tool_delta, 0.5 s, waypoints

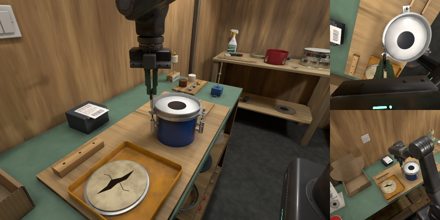R -36 210 492, 0 100 0, 100 0 -4, 7. Base. Camera 1230, 1 49 87, 100 -2 0

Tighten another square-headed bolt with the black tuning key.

R501500506501500498494
